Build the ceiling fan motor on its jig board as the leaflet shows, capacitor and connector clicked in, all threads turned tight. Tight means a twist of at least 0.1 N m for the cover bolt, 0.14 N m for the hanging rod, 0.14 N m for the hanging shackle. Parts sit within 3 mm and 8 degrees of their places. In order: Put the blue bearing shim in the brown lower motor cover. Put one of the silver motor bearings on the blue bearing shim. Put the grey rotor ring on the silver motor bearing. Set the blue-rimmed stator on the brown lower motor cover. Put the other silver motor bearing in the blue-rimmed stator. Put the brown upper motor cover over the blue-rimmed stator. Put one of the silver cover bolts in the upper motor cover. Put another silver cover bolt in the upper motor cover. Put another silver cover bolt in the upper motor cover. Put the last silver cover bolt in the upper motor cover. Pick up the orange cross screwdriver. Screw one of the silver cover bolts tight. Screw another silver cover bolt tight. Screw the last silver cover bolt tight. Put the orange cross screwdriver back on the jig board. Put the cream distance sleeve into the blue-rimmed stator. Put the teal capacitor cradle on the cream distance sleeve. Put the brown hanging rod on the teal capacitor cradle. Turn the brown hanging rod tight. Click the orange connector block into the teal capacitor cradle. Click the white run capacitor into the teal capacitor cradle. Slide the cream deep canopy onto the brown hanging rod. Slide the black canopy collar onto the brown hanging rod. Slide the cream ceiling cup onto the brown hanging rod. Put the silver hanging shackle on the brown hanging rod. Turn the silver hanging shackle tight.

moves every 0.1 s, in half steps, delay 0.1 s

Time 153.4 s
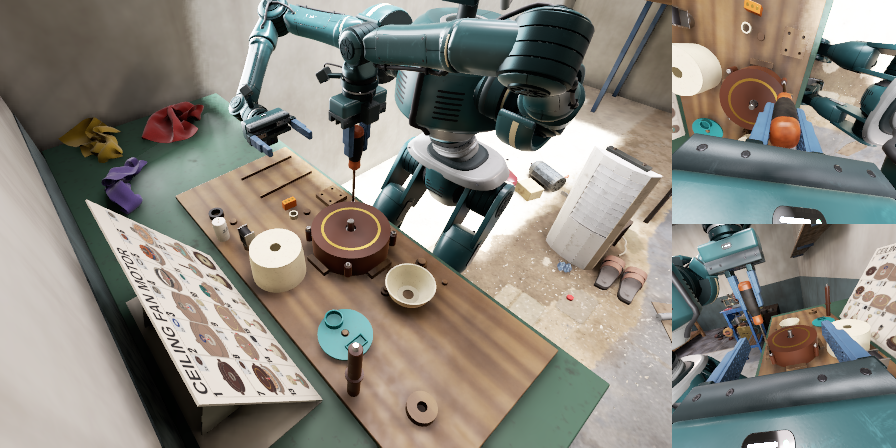C545 R474617433564500423423500436100e457580537 L511612418499600500583501556029e561541363

L500508498498612498500e486538482
L500508498498610500500e488538482
L502508496498612500500e490536484
L500508496498612500500
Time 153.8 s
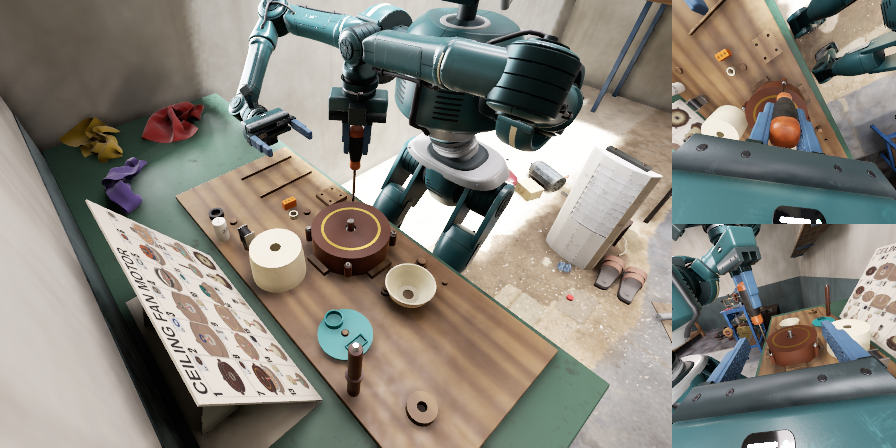C545 R474617433564500423423500436100e457580537 L510612418499600500598501481029e559548360

L500508496498612500500
L500510498498610500500
L500510498498610500500e490530492
L500510498498612500500
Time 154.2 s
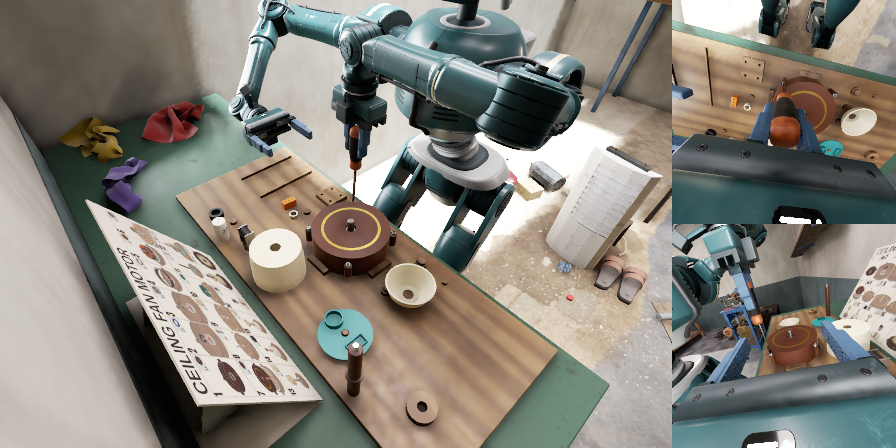C545 R474617433564500423423500436100e457580537 L510612418499600501556501417029e557556357

L500510498498612500500
L500510498498610500500
L502510498498604498500
L502510498498568498500
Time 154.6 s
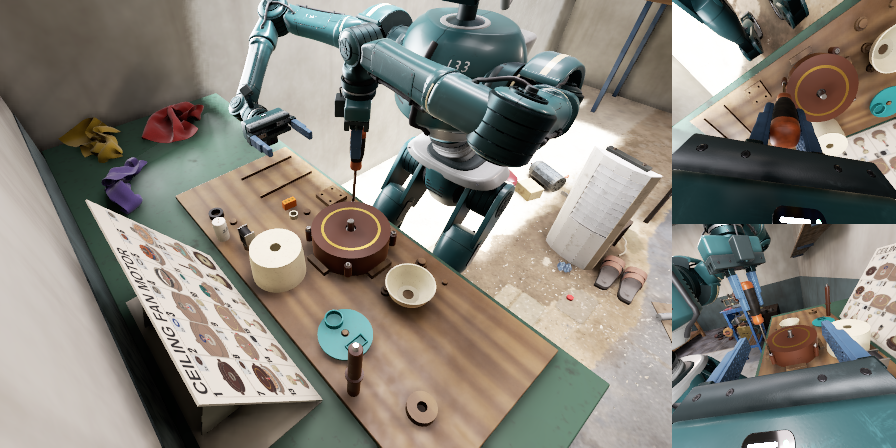C545 R474617433564500423423500436100e457580537 L510612418499600501481501402029e555561356

L502510498500528498500
L502510498500506498500
hold
L500508498
L500500498500502498500
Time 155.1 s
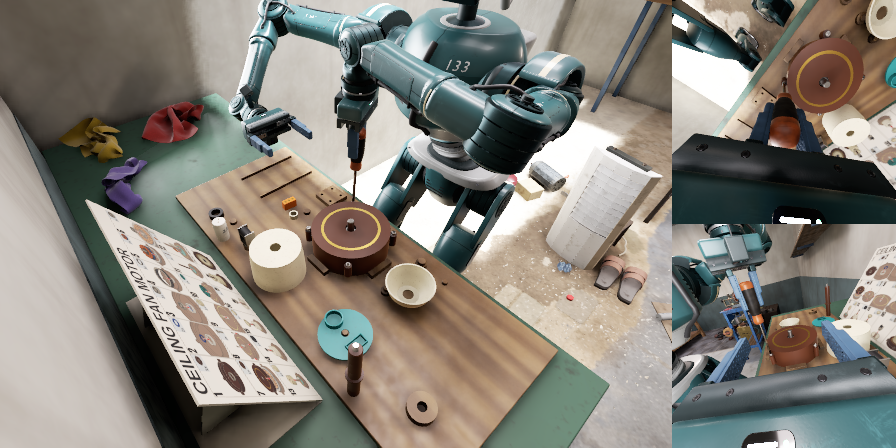C545 R474617433564500423423500436100e457580537 L510612418499600501461500408029e555564355

L502490498500496498500e504486502
L502488498500458498500
L500492500500416498500
L498498500500396500500
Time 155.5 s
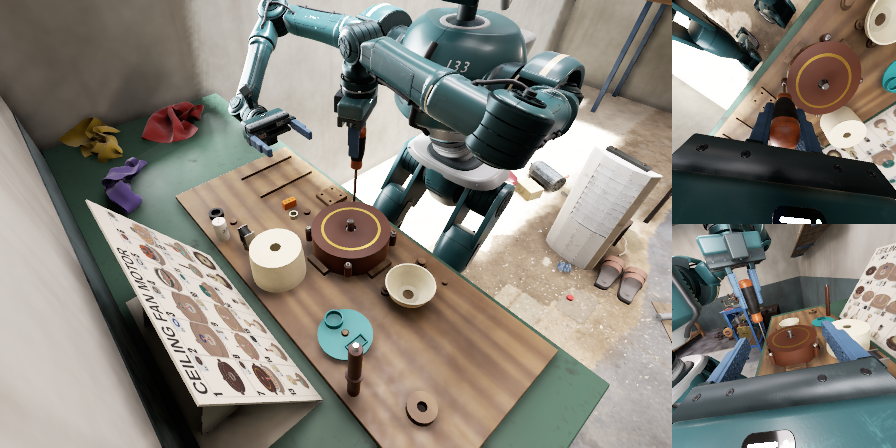C545 R474617433564500423423500436100e457580537 L511611417500600501472501404029e555561356

L498500500500392500500e510470506
L500500500502390500500
L500500500502390500500
L500500500502390500500e512466510
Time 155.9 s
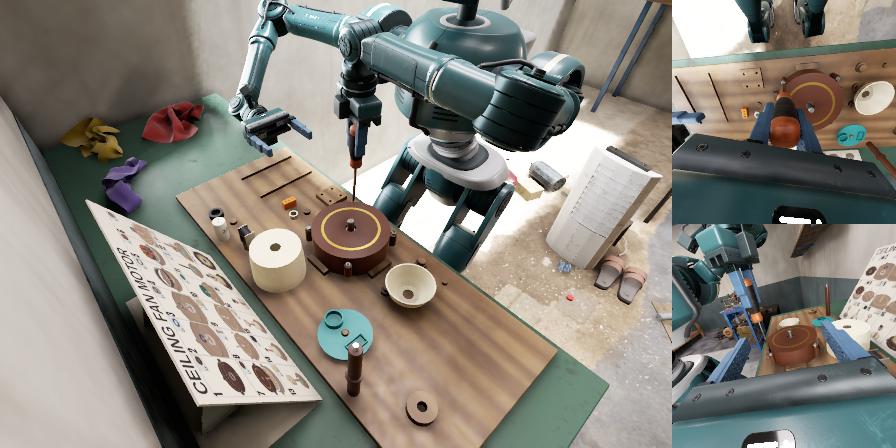C545 R474617433564500423423500436100e457580537 L510611417499600500546501411029e557556357

L500498500502390500500
L500498500502390500500
L500500500502390498500
L500500500500392498500e510464518
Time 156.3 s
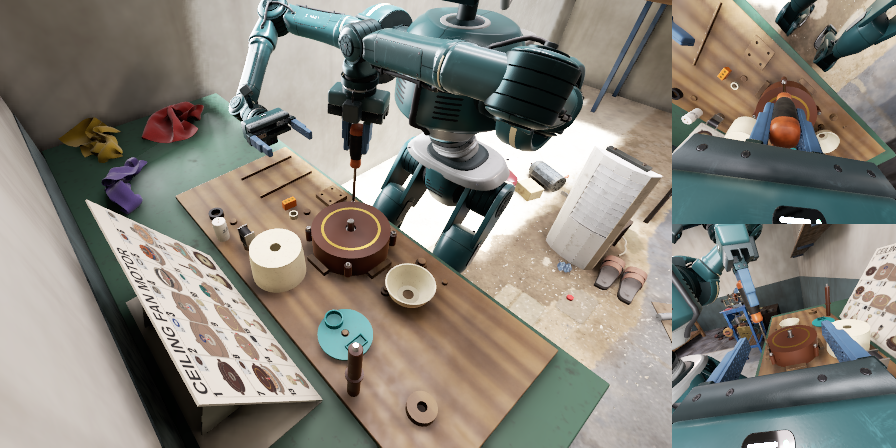C545 R474617433564500423423500436100e457580537 L511611417499600500596501471029e559549359

L500500500500390500500
L500498500500390500500
L500500500502390500500e512464522
L500500500502390500500
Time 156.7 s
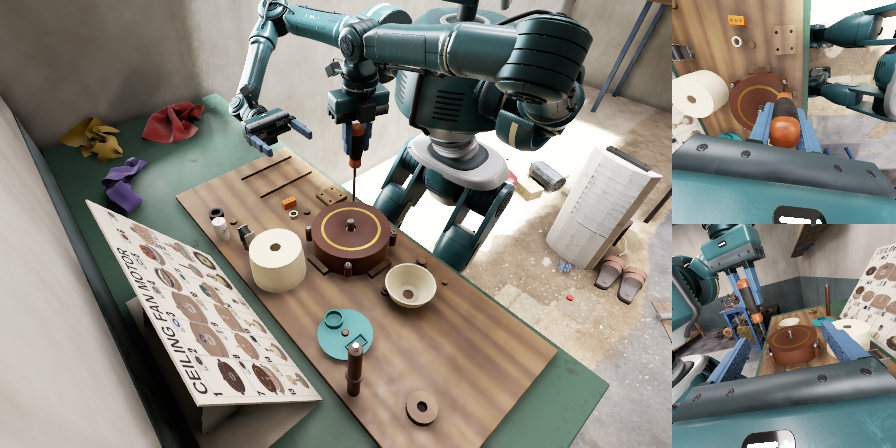C545 R474617433564500423423500436100e457580537 L511611417500600499588501548029e561542363

L500500502502392500500
L500498502502392500500e512462530
L500498500502390500500
L500498500502390498500
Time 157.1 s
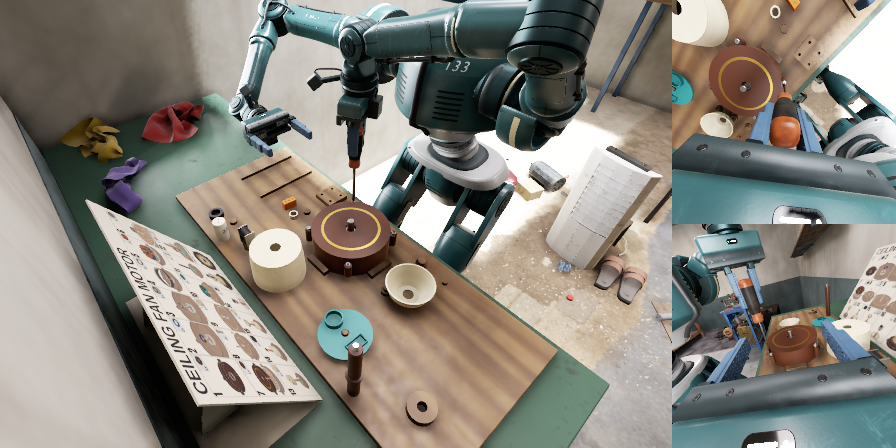C545 R474617433564500423423500436100e457580537 L511611417500600500528500596029e564535368

L500500500502390498500e510464540
L498500500500392498500
L500500502500392500500
L500500500500390500500
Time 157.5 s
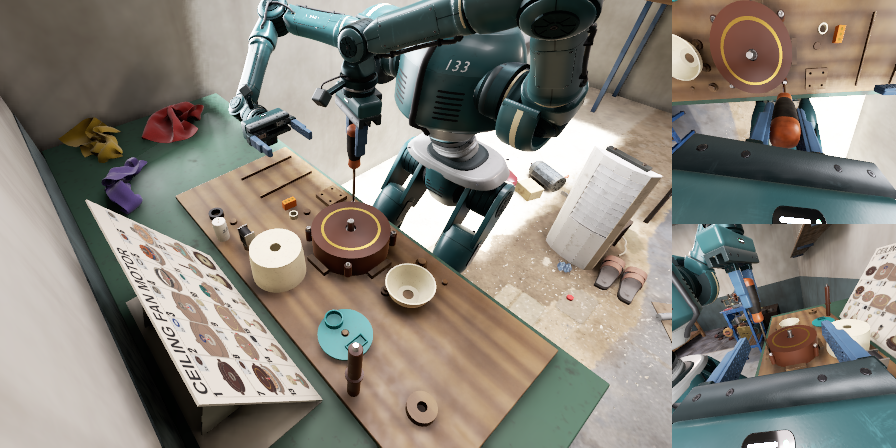C545 R474617433564500423423500436100e457580537 L511611417501600500451501587029e566527376

L502500500502400500500
L500506500502438500500
L500512500500488500500
L500510500498544500500
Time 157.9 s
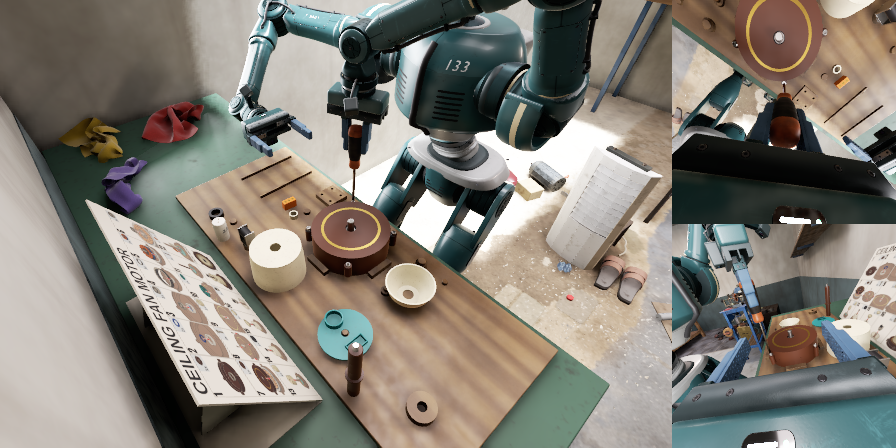C545 R474617433564500423423500436100e457580537 L511612417500600500408500539029e569521384

L500504500498586500500e488524466
L500504498500606500500
L500504498500610498500
L500504498498608500500
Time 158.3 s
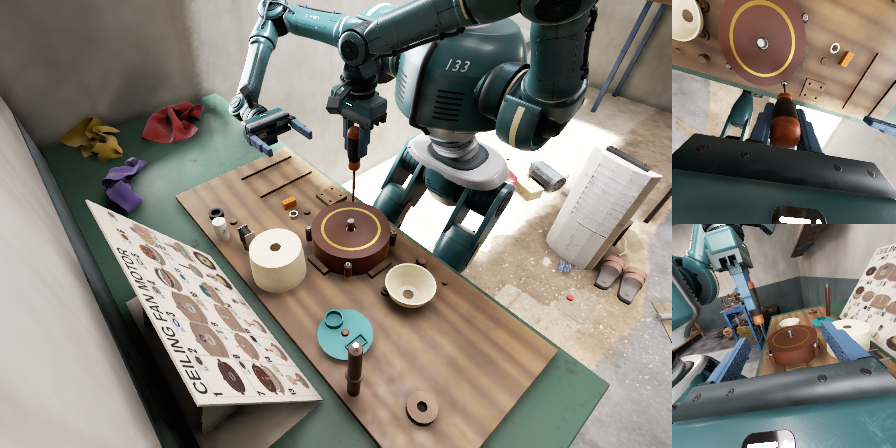C545 R474617433564500423423500436100e457579537 L511613417500600499437501578029e566526378

L502504498498610500500e488536462
L502506498498612500500
L500506498498612500500
L500506496498612500500
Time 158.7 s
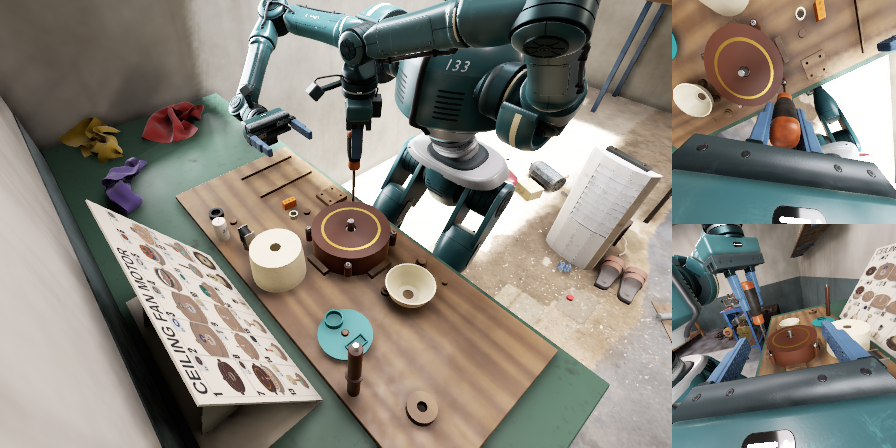C545 R474617433564500423423500436100e457579537 L511613418500600499510501600029e564533370

L500506496498610500500e488538472
L500506496498610500500
L500506498498610500500
L500506498498610500500e488536480
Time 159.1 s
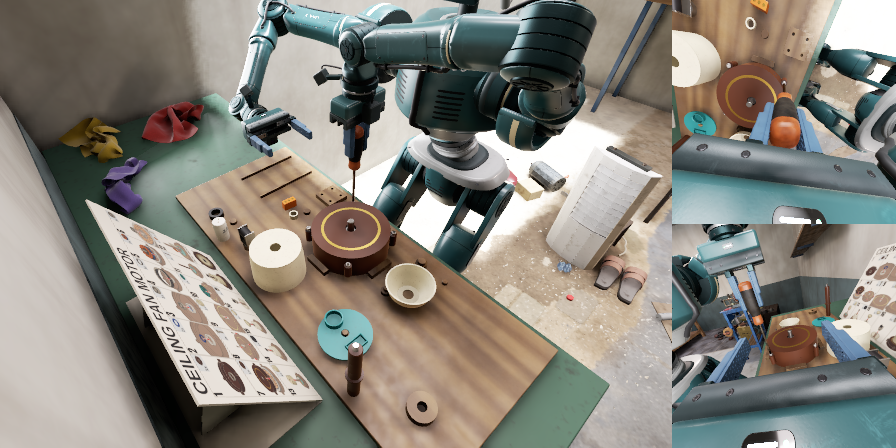C545 R474617433564500423423500436100e457579537 L511612418499600500578501563029e562541364

L500506498498612500500
L500508498498610500500
L500508498498610500500e490534486
L500508496498610500500e492532486
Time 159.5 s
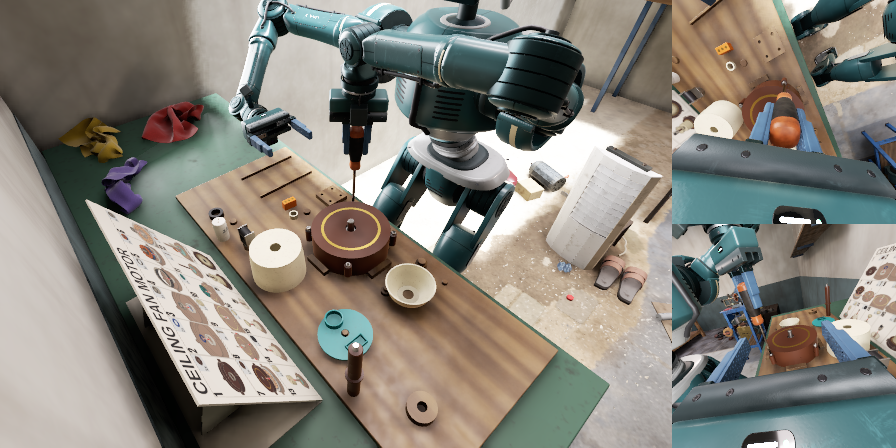C545 R474617433564500423423500436100e457579537 L510612418499600500599501490029e559548360

L502508498498610500500e490536486
L502508498498612500500e490534488
L500508498498612500500e490534490
L500508498498610498500e490534490
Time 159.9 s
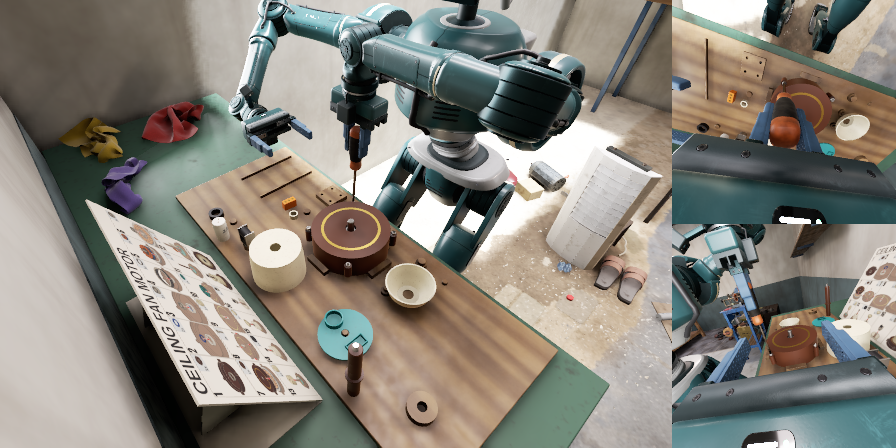C545 R474617433564500423423500436100e457580537 L511612418499600500563501422029e558554357

L500508498498610498500e488534492
L502508498498612500500e490532492
L502508498498604500500e490532494
L502508498500568498500e494522496
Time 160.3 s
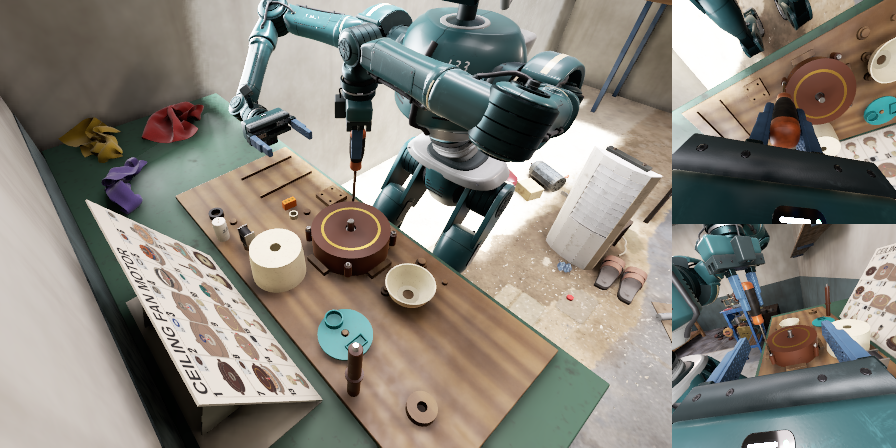C545 R474617433564500423423500436100e457579537 L510612418499600501490501401029e556560356

Le496508500
hold
hold
L502500498500502498500
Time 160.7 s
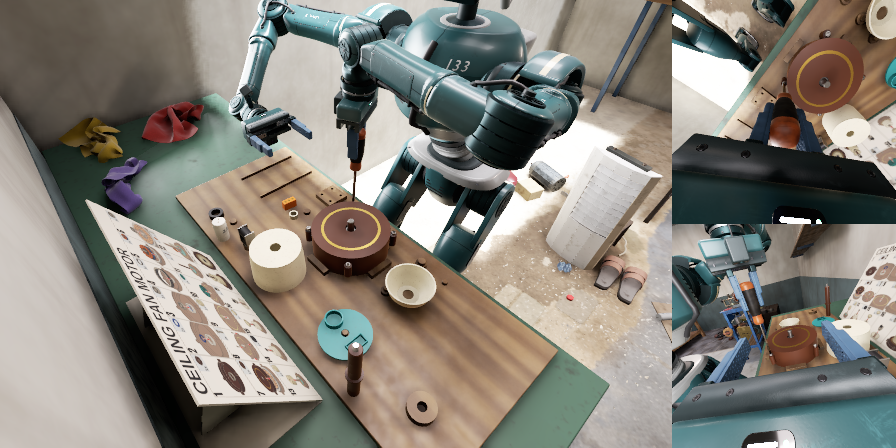C545 R474617433564500423423500436100e457579537 L510612418499600501462500408029e555562356

L502490498500496498500
L502488498500460498500
L500492500500418498500
L498500502500394498500e508470508
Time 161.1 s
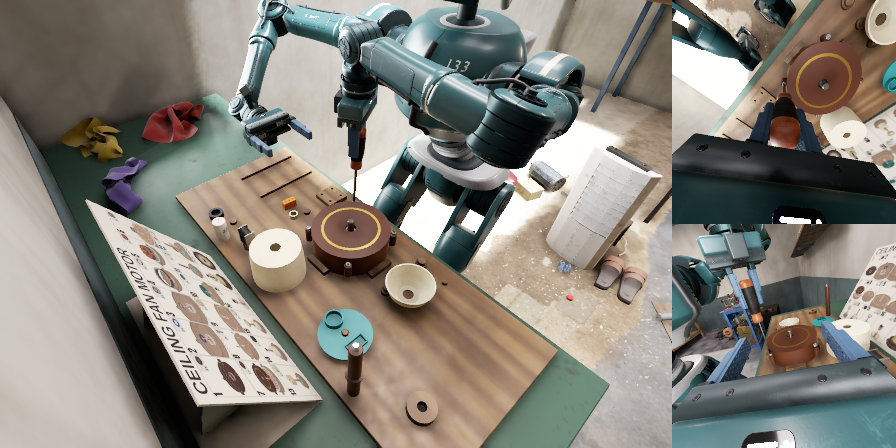C545 R474617433564500423423500436100e457579537 L511611417500600501472501404029e555561356

L498500500500390500500
L500498500500392500500
L500498500502392500500
L500500500502390500500e512468510
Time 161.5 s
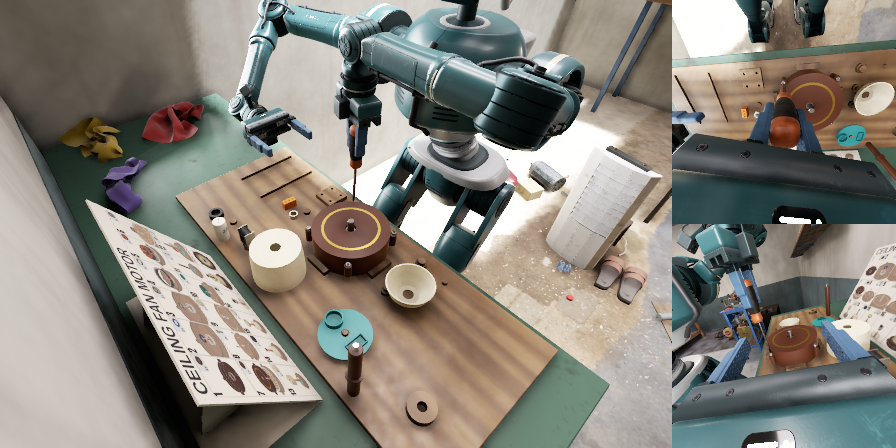C545 R474617433564500423423500436100e457580537 L510611417500600500547500412029e557555357

L500500500502390500500
L500500500502390500500
L500500500502392500500e510464516
L500500500500392500500
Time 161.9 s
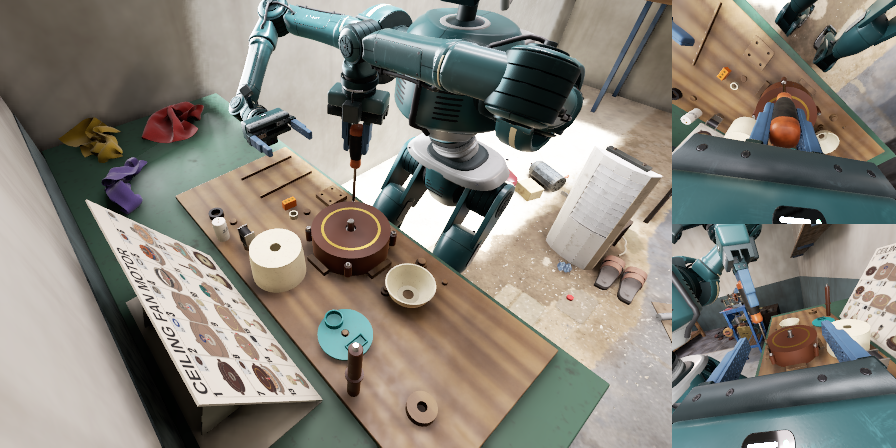C545 R474617433564500423423500436100e457580537 L510611417499600500596501472029e559549359

L500498500500392500500
L500500500502392498500
L500500500502390500500e512464524
L500500500502390500500
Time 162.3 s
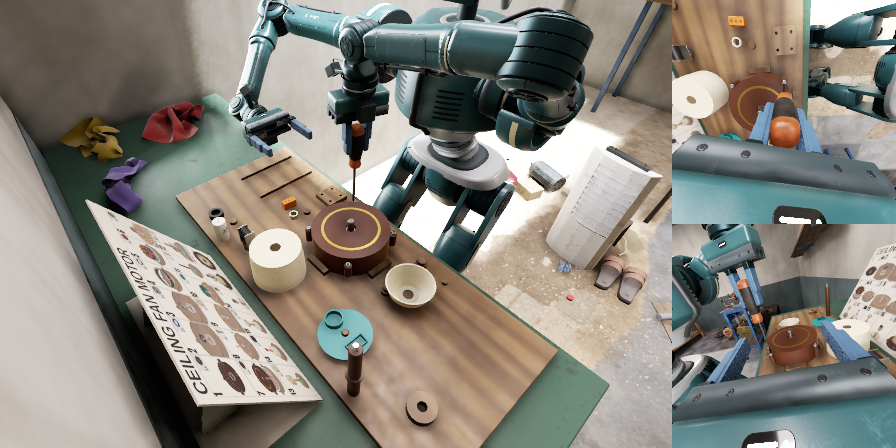C545 R474617433564500423423500436100e457579537 L511611417500600500588500548029e561542363

L500498502500392500500
L500498500502392498500e512462532
L500498500502390498500
L500498500500392500500
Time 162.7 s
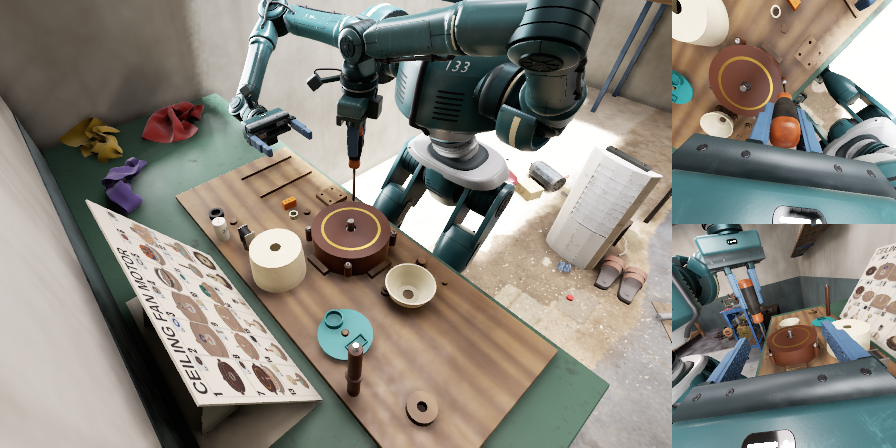C545 R474617433564500423423500436100e457580537 L511611417500600499527500596029e564534369

L500500500500392500500
L500500502502392500500e512464542
L500500502502390500500
L500498502502390500500
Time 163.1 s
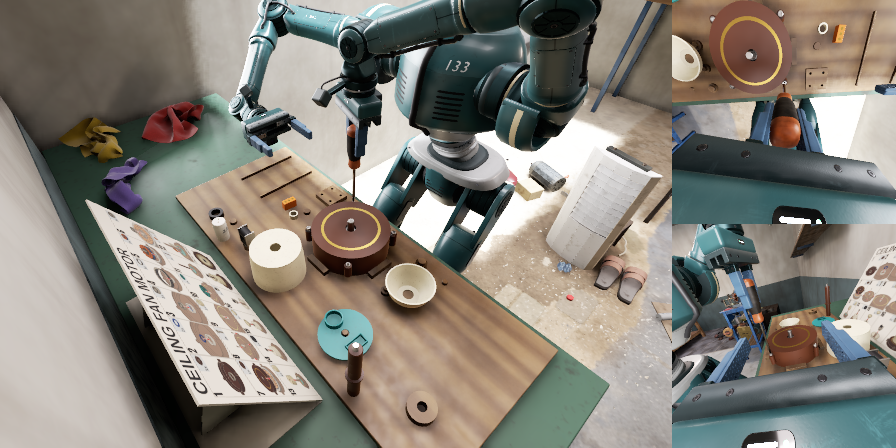C545 R474617433564500423423500436100e457580537 L511612417501600500451500587029e567526377

L500500500502400498500
L500506500500438498500
L500512500500488500500
L500512500500544500500
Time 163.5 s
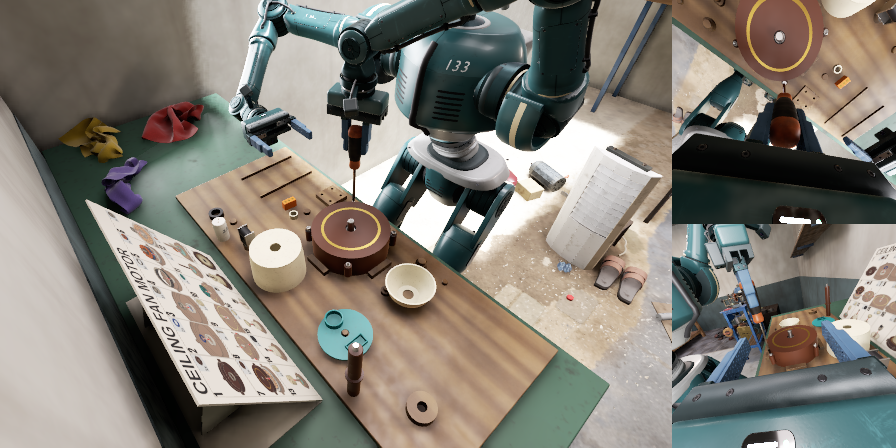C545 R474617433564500423423500436100e457580537 L511612417501600500408501539029e568521385

L500506500500586500500
L500504498500606500500e488532456
L502504498500610500500
L502506498498610500500
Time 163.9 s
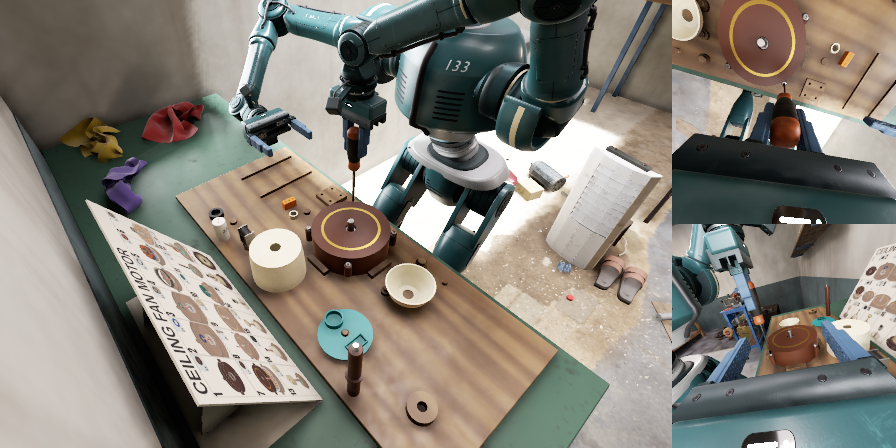C545 R474617433564500423423500436100e457580537 L510613417501600500437501577029e567525379

L502506498498610500500
L500506498498612500500
L500506498498610500500e486538466
L500506496498610500500
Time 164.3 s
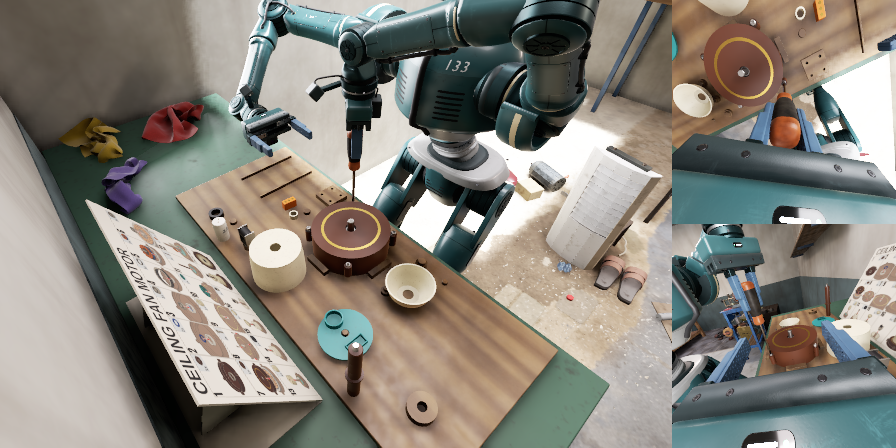C545 R474617433564500423423500436100e457580537 L511613418500600499510501599029e564533370

L500506496498612500500
L500506496498610500500e488538474
L500506496498610500500
L500508498498610500500
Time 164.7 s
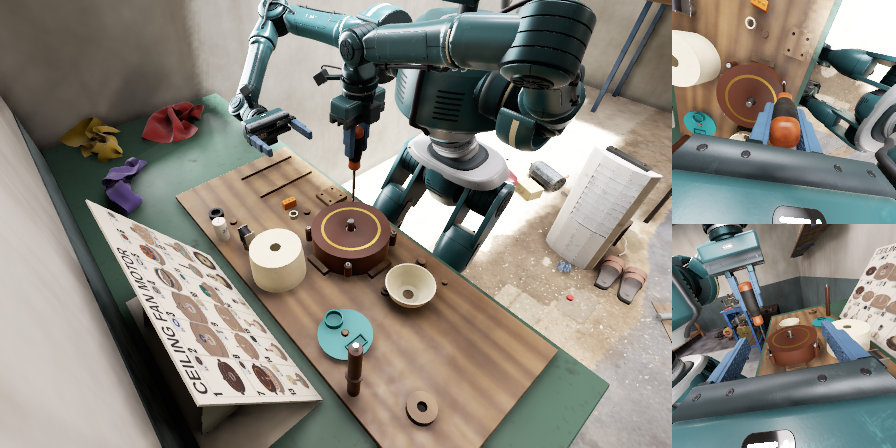C545 R474617433564500423423500436100e457580537 L511613418499600500577501563029e562540364

L500508498498612500500e488536480
L500508498498612500500e490534482
L500508498498610500500e490534484
L500508498498610500500e490536484
